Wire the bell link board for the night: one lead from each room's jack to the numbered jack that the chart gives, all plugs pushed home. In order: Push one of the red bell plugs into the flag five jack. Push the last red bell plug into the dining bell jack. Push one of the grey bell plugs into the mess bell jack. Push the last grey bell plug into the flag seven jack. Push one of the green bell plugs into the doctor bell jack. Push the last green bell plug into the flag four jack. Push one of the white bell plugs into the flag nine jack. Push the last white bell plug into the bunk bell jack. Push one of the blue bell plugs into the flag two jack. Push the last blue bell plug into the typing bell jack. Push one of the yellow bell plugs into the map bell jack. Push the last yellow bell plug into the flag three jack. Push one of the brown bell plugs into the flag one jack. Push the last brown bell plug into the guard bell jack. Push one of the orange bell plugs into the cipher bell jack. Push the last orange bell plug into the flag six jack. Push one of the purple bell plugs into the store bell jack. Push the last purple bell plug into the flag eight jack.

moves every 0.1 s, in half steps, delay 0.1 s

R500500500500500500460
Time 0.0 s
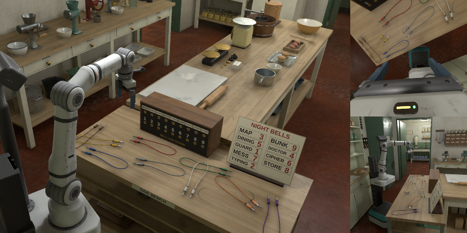C533 R454724618501600500561500421110e411672535

R500506506501494498460
R503518518503484497460
R507534531506470495460
R510548545511458493460
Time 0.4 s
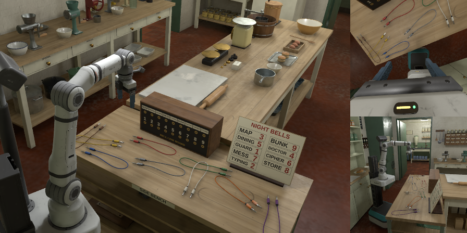C533 R455727622503600502570500428083e411672537

R511558553513450491460
R512562558513446491460
R513564562515444492462
R511564562516444494500
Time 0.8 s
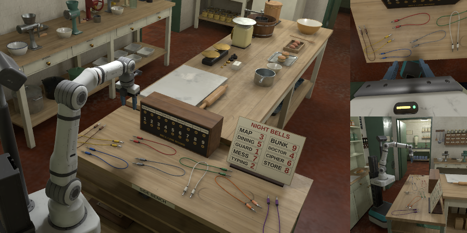C533 R457740634506599513592500460047e414674542

R511564560516444494500
R511564560518444497500
R511566560517444499500
R513564560516444501500
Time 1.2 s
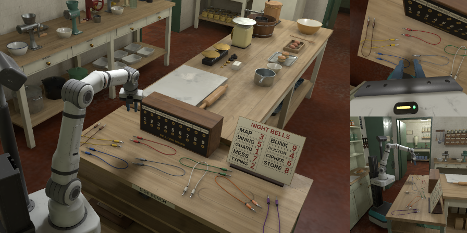C533 R460754646500597525600500500027e418677550

R513564560518444503500
R511564560518444503500
R511564560517444505500
R511564560517444507500
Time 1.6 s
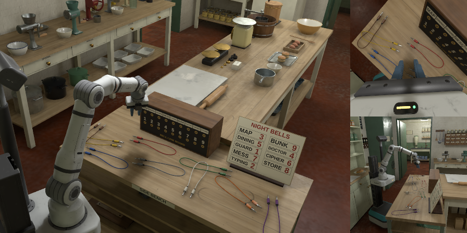C533 R462768659485593533591500541027e427684563

R513564560516444509500
R513564560514444510500
R513566560512448510500
R516568563510458507500
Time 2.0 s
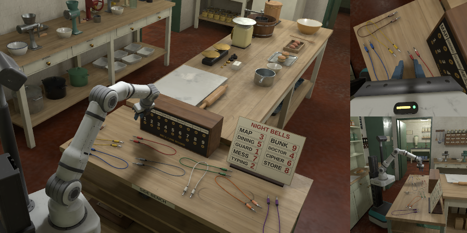C533 R465782672465588531568501573027e439700578

R518560558507474506500
R517548547
R512530531502498501500
hold
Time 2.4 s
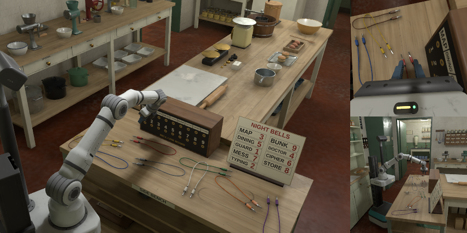C533 R468792682459587529559501581027e445715589

R501500502
hold
hold
R500504500
R498516499e498516499
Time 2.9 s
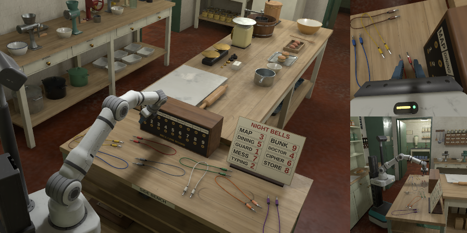C533 R468793682459587529559500581027e446715589

R498534499e498534499
R500548500e500544500
R500548500e500542500
R501546498e500542500
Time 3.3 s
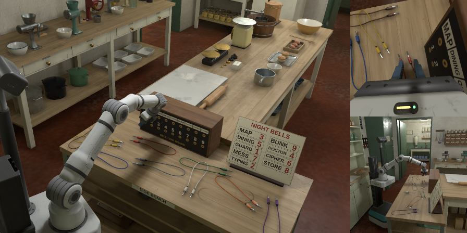C533 R468800682459587529559500581027e446723589

R501542498e500542500
R500542500e500542500
R500538500e498540499
R500536500e498540499
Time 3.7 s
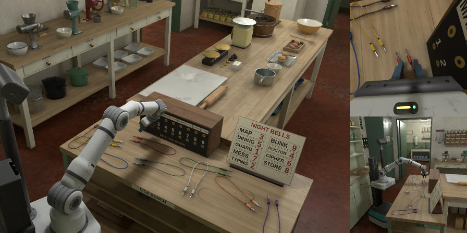C533 R468810682459587529559500581027e446732589

R500524500e497534497
hold
hold
hold
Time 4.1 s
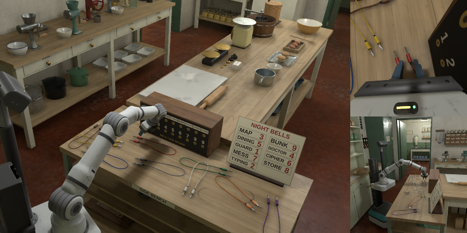C533 R468814682459587529559500581027e445736589

hold
hold
R492514506500500500505
R483528514500498500500
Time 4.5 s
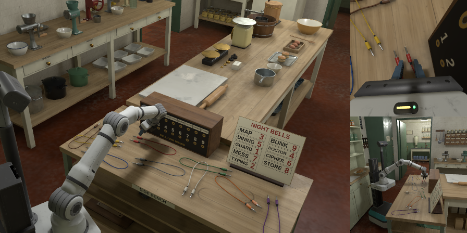C533 R468814682459587530559500581027e445737589

R480538519
R480536517500498500500
R486534511
R492530506
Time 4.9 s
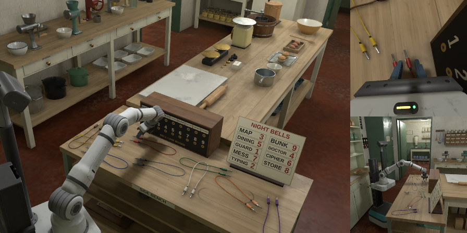C533 R464822686459587529558500582032e445741593

R497522503
R498516501
R498512499
R500514500
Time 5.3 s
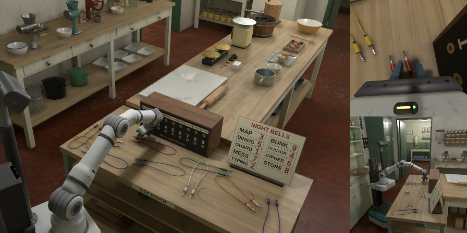C533 R464825686459586529558500582032e445742593

hold
hold
R503508497
R509502492
R511502493498500499500
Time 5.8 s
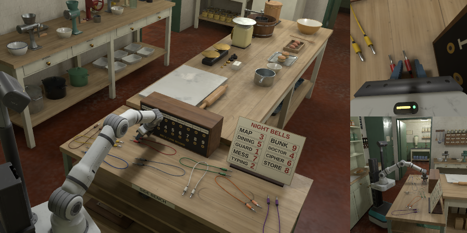C533 R464825686459586529558499582032e445742593

hold
hold
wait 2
R501502498498500499468
hold
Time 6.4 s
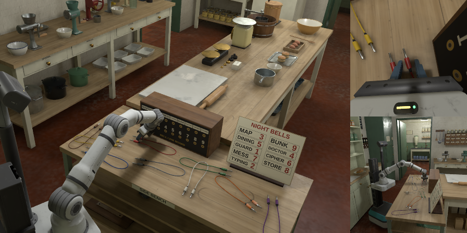C533 R465825685459587529557500582032e445742593

hold
hold
hold
hold
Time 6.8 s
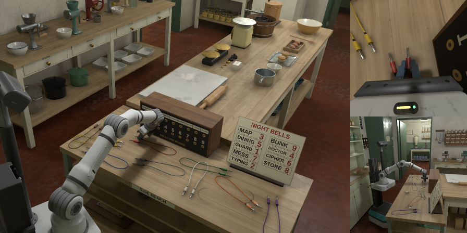C533 R465825685459587529557500582013e445742593

hold
hold
R496482493
R493462483
R488446465500504500500
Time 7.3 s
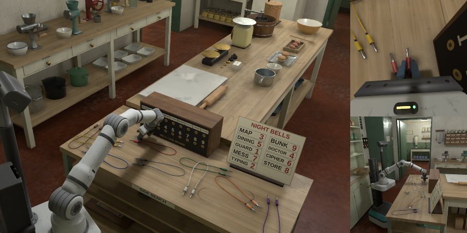C533 R464822684459587528557500582013e444739591

R488446448500510500500
R510456447500526500500
R532470455500544500500
R546482466500556500500
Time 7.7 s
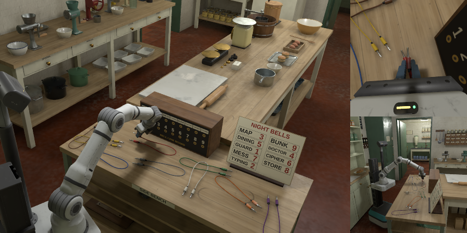C533 R465813675464587534568500573013e442727583

R550484471498558499500
R552484474498558499500
R554486474500558500500
R554486474500558500500
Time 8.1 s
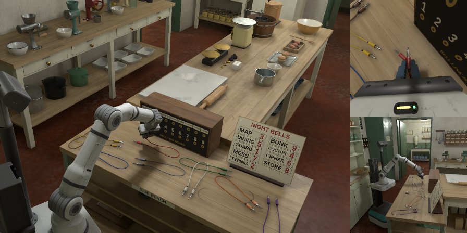C533 R476810669480587546592500539013e440718574

R552486474498556499500
R552488474499556498500
R552486472501558498500
R552486472500558500500
